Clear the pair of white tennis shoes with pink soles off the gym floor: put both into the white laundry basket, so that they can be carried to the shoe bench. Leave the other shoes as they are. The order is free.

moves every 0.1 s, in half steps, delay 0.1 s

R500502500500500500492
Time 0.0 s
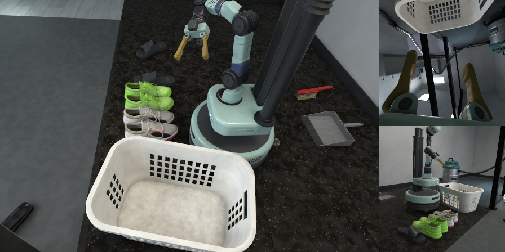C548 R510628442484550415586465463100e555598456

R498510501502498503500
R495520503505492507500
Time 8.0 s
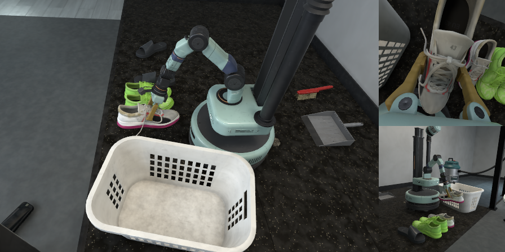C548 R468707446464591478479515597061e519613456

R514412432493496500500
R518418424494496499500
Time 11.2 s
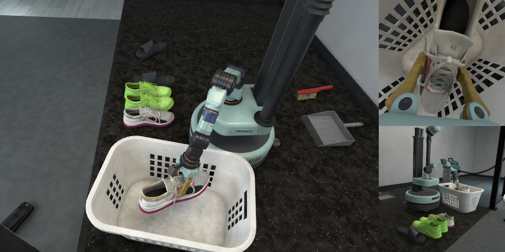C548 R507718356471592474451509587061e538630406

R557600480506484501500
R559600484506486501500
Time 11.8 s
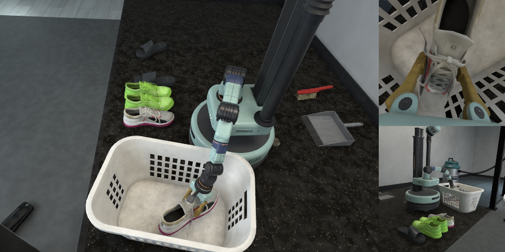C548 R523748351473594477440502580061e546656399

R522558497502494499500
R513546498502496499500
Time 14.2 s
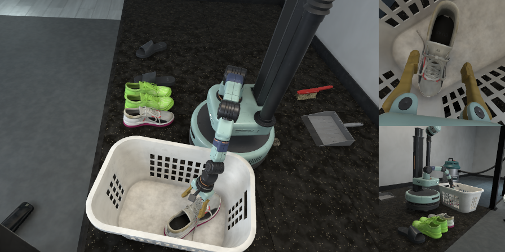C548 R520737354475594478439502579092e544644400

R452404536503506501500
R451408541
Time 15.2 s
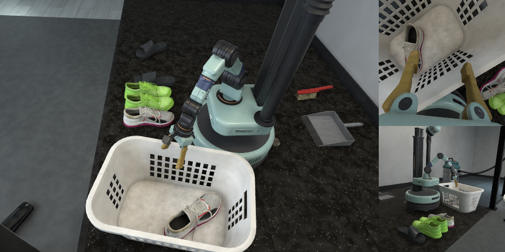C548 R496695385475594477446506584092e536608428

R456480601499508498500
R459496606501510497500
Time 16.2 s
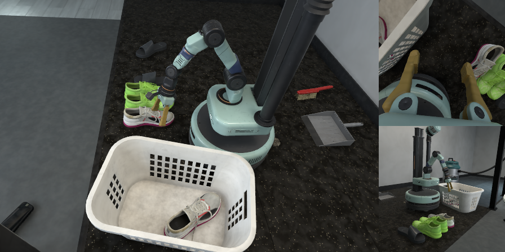C548 R479702439474595480461509592092e526608452

R479552607504512502500
R482552605505512504500
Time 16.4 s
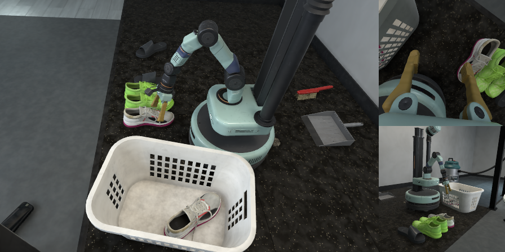C548 R477707450473595482465508593092e522611457

R485554605503514505500
R487556604505514507500
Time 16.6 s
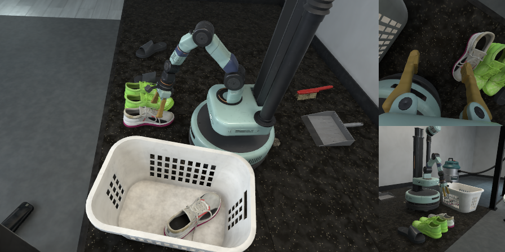C548 R475712461471594484469507595092e519615463

R487558604505514507500
R487560601506514508500
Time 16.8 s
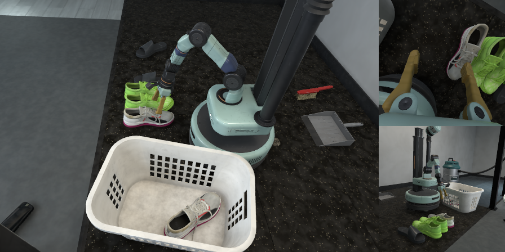C548 R474718471468594486473506596092e517620470

R488562598506514508500
R487562587506512508500
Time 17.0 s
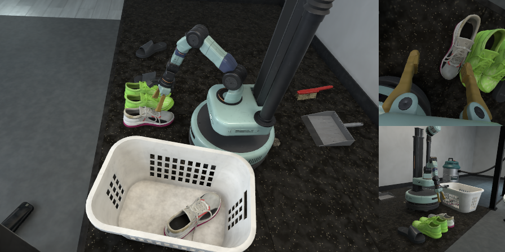C548 R473724481465593488478504597092e516626476

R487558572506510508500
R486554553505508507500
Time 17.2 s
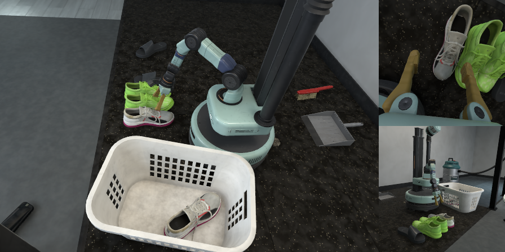C548 R472730489462592491481502598092e515632481

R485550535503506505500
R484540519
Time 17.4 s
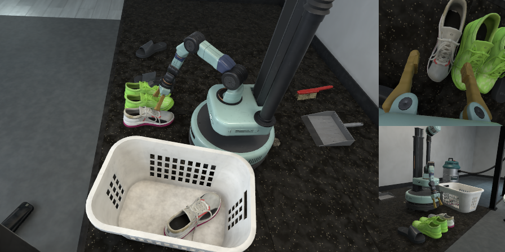C548 R471735492461592492483501599092e514637483

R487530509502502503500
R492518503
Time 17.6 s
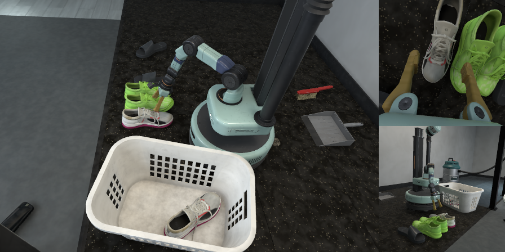C548 R470738493460591493484501599092e514640484

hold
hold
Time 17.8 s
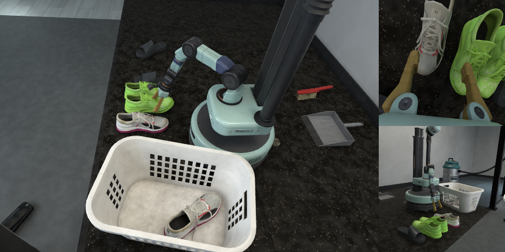C548 R469739493460591493484500599092e513641484

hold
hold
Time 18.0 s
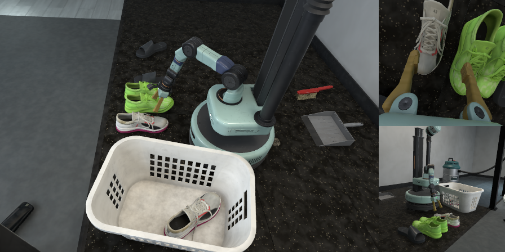C548 R469739494460591493484500599092e513641483

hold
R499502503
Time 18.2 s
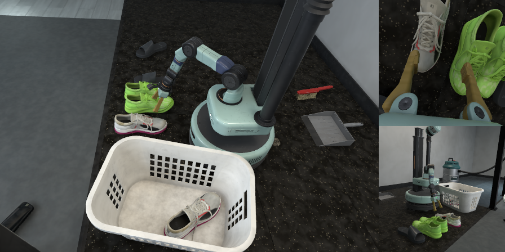C548 R469739494460591493484500599092e513641483

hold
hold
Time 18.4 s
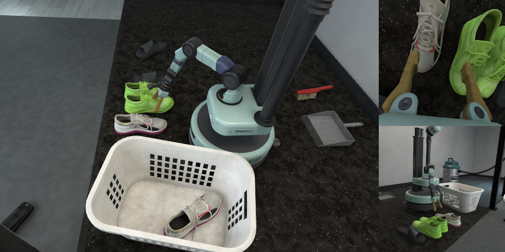C548 R469739494459591493484500599092e513641484

hold
R491504484
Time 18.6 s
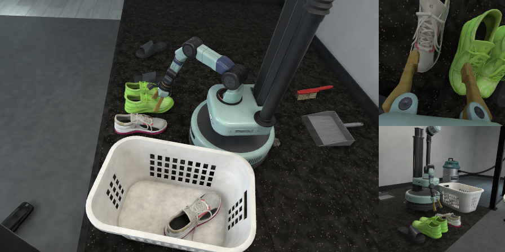C548 R469739494459591493484500599092e513641484

R480506468500502500500
R466514451500506500500
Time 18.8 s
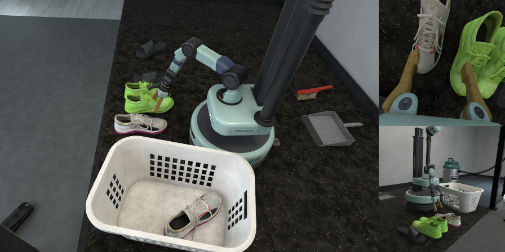C548 R467739491460591494484500599092e512641481

R456524443499506503500
R454540447499506503500
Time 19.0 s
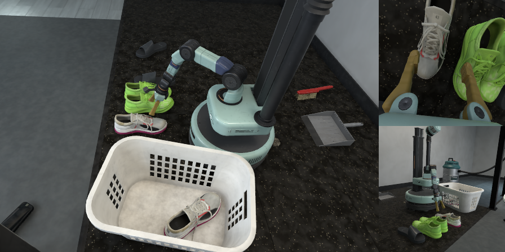C548 R463741485459591495487500599092e509644477

R454552459
R458560471
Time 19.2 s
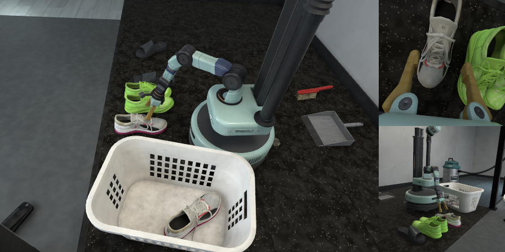C548 R458746480459591495488500599092e507650473

R461560483
R470554492
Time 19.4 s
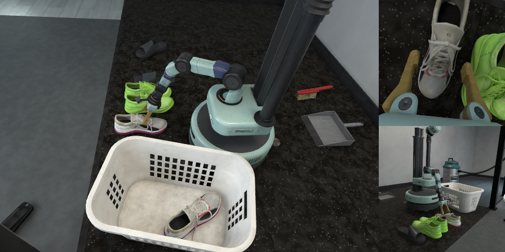C548 R454752478459591495488500599092e506658471

R476544497500502500460
R483532500500502500460
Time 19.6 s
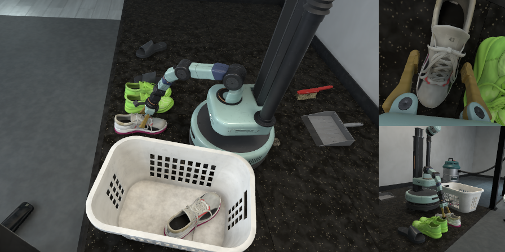C548 R452757478459591495489500599092e507664470

R488522501501500502460
R494514502
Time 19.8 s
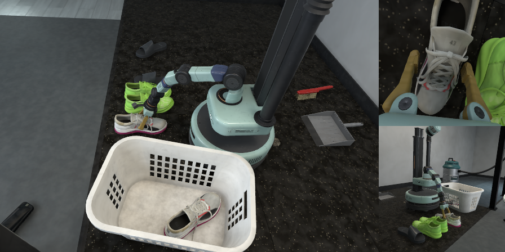C548 R451758478459591495489500599092e507667470

hold
R498504501500500500460
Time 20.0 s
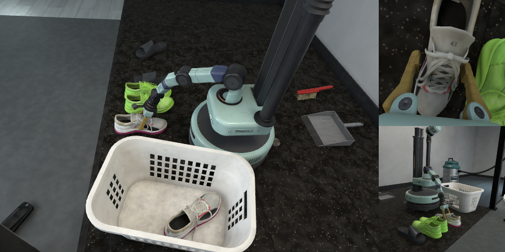C548 R450759478458591496489499599070e508669470

R501504497499500498460
R499502498500500500490
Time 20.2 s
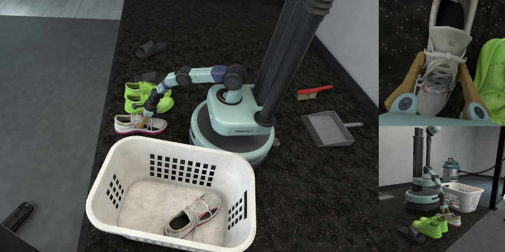C548 R451759478458591496489500599062e508669469

R497502499500500500490
R498502501500500500490
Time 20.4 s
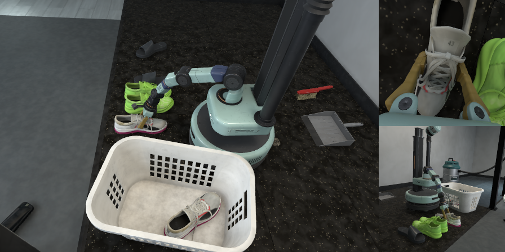C548 R451759478458591496489499599060e508669469

R498502501500500500490
R498502501500500500490
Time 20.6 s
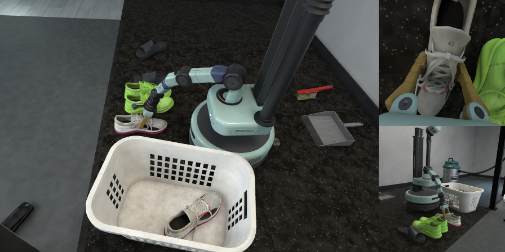C548 R451759478458591496489500599061e508669469

hold
hold
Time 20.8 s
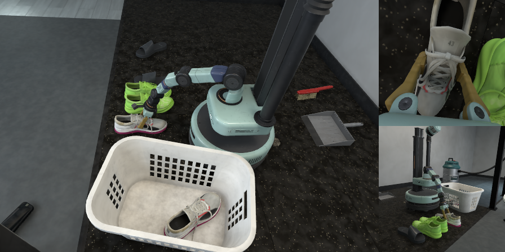C548 R451759478458591496489500599060e508669469

R499486498
R498466497
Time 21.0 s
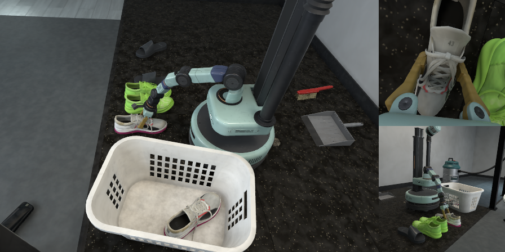C548 R451759477459591496489500599060e507668469

R499442491497500499500
R500426483
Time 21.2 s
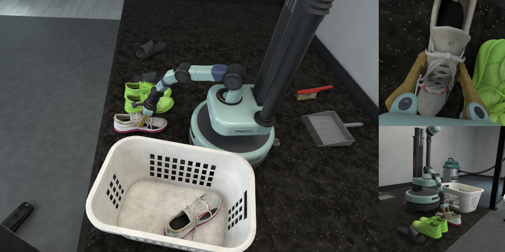C548 R451753477459591495489500599060e506661470

R500412468494500499500
R501404456493498497500
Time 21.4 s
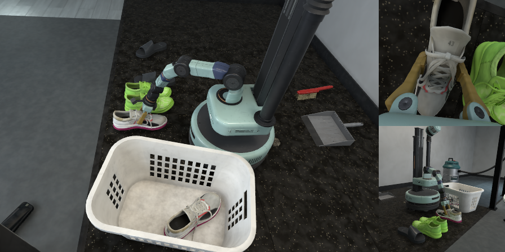C548 R451744474459591494489501599060e505651468

R503402444493498497500
R506404438492498498500
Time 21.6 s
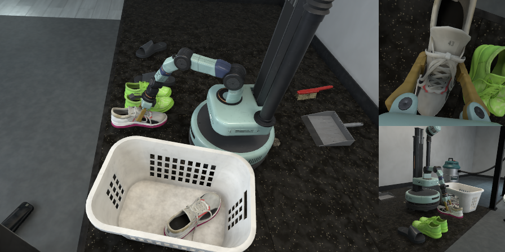C548 R451733469460591492489504599060e505641466

R508408434492500498500
R510408433492500498500
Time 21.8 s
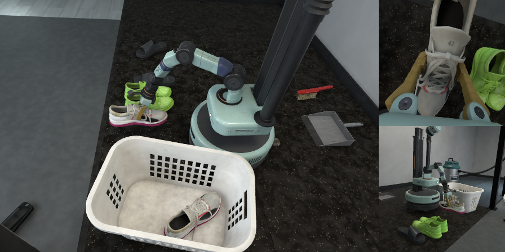C548 R452726464460591490489506599060e506636464

R511410432492500498500
R514410432492498498500
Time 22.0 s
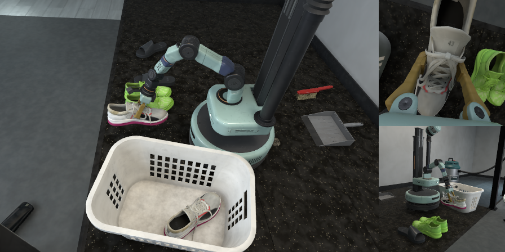C548 R453714455461591488489509599060e511624458

R516414431494498499500
R518416427494498499500
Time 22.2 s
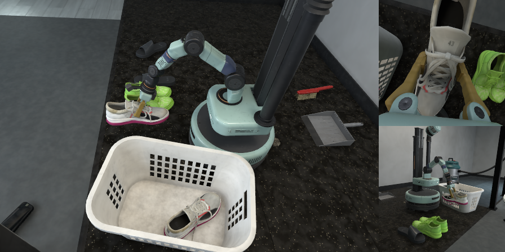C548 R455705448462591486489511599060e515618455

R522420422
R526424419496500501500
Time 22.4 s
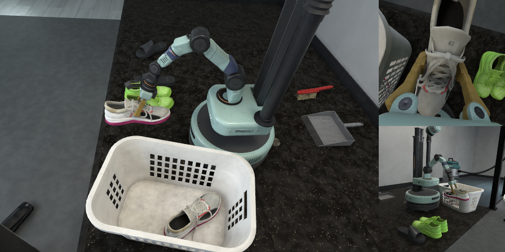C548 R457697440462591485488512599060e520613451

R530432414494500502500
R532438410493498500500
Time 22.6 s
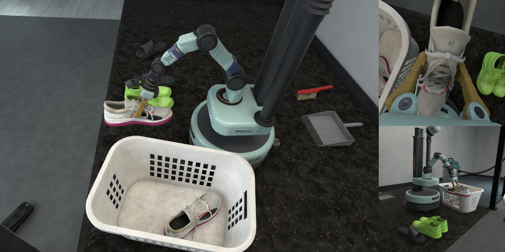C548 R460689431461591484489513599060e525609448

R535448406
R537456402494498499500
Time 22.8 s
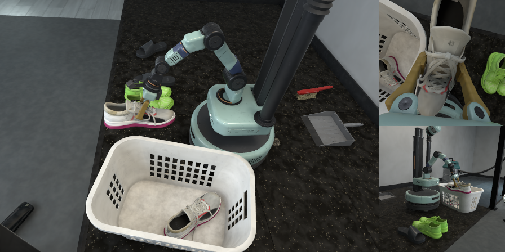C548 R463684422462591482488514598060e529606444

R541468397494498499500
R542476396496496498500
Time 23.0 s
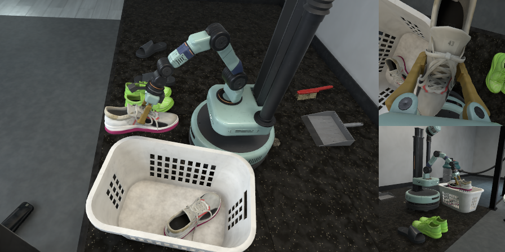C548 R467680411462590481488516598060e532605441

R542488398
R540498402497496499500
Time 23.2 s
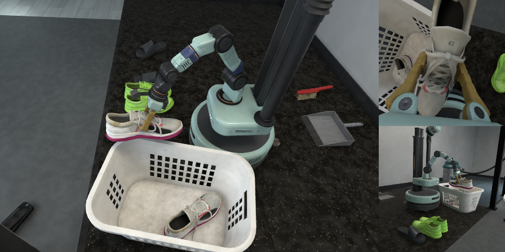C548 R472679401463591480487516598060e533606437

R535508413
R532516427
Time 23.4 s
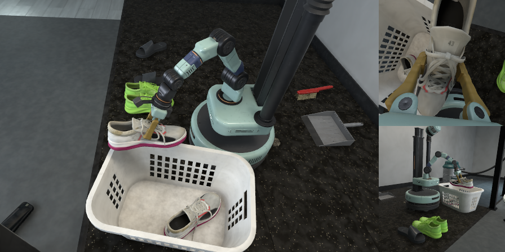C548 R475679392463591480486516598060e534607433

R526520443497498499500
R518520456
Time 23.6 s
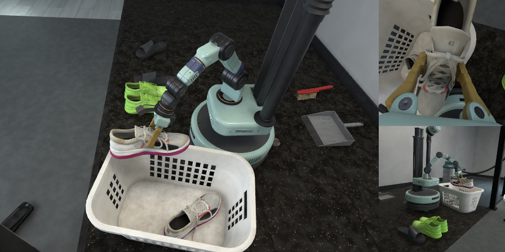C548 R478681385463591479486516598060e534608430

R510514476500498500500
hold
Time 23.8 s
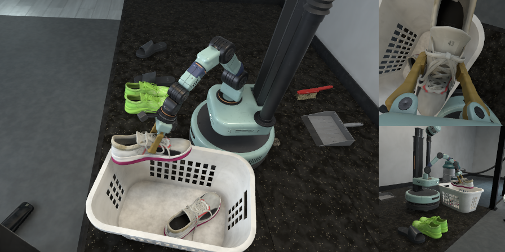C548 R479683382463591479485516597060e533610428

hold
hold
R507510485
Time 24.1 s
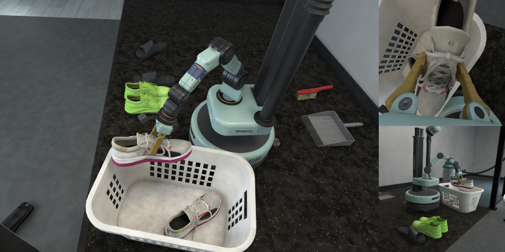C548 R479683382463591479485516597060e533610428

R514524471501498502500
R517546461501496502500
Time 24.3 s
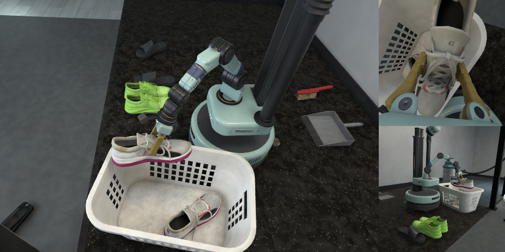C548 R480685380463591479485516598060e533611426

R518562459501496502500
R513580462504496502500
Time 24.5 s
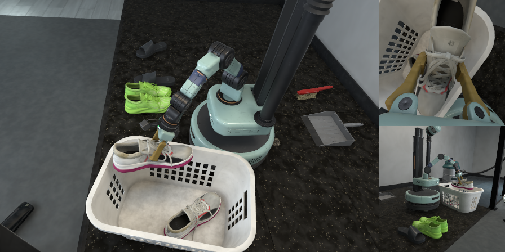C548 R482690376463591480483515597060e532615422

R509592467506494501500
R505600475506494501500
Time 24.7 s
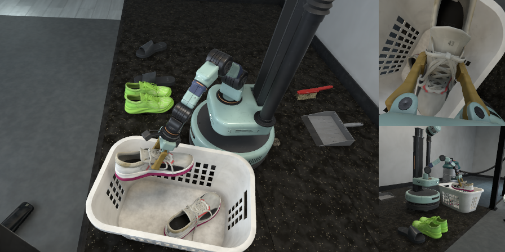C548 R483699372462591481482513597060e531621417

R502602482506496501500
R502602489505496504500
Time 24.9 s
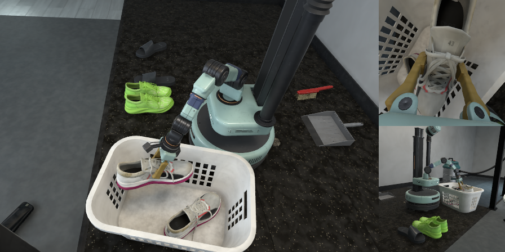C548 R483709370462591482480510597060e529628412

R506604491505494504500
R509604492504494502500
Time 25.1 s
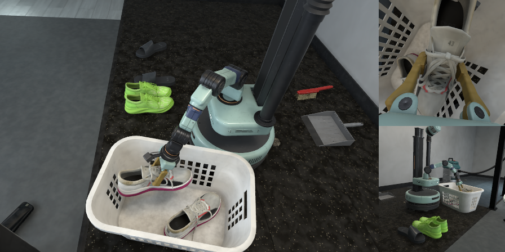C548 R483720369461591484478508597060e528636409

R511602495504494502500
R512598496504494502500
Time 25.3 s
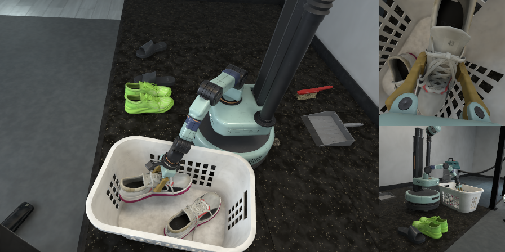C548 R484731368461591485476506597060e527645407

R511594498
R509582499501496502500
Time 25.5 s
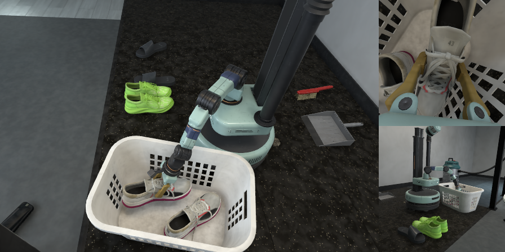C548 R485741367461591485474504597060e528655406

R507570500
R504556499
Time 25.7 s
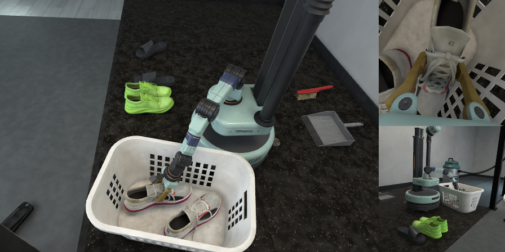C548 R486749367460591485473504596060e529662407

R504542499
R502524499500498500500
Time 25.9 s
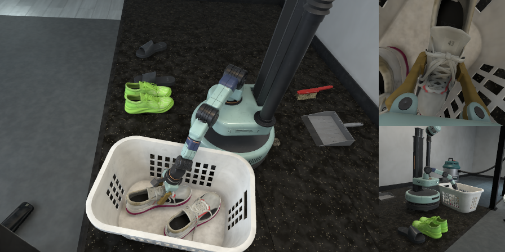C548 R487755368460591485473504596060e530668408

R499510498
hold
